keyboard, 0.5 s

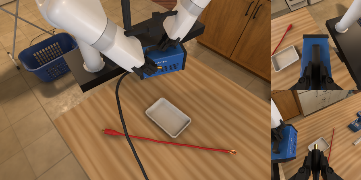R 16 379 368, 65 76 8, 13 0 -99, 20. L 89 456 557, -51 86 -9, -20 -1 98, 20. Camera 1492, -4 80 59, 100 5 0

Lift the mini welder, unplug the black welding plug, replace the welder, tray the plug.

R> x20 L> a56 f42 w5 k1 q20 j2 x19
